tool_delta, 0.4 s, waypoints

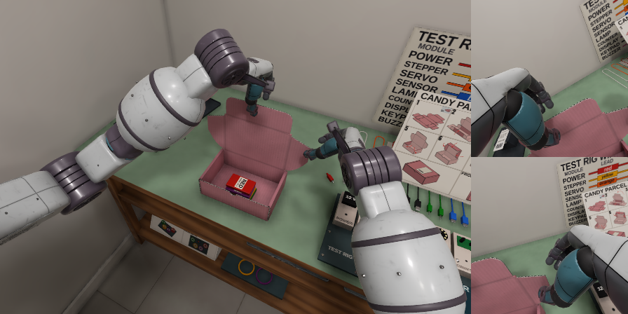R 228 530 543, -45 71 54, 76 0 64, 46, tips 22 25 153, 30 92 155, 6 91 154. L 67 450 640, 10 98 19, -42 22 -88, 44, tips 21 -26 153, 30 -90 154, 6 -90 154. Base. Camera 1558, 1 72 69, 100 -1 0

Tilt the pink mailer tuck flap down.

R500500500500500500499t500500500i500500500m500500500 L499496528500500501496t500497500i500503500m500502500
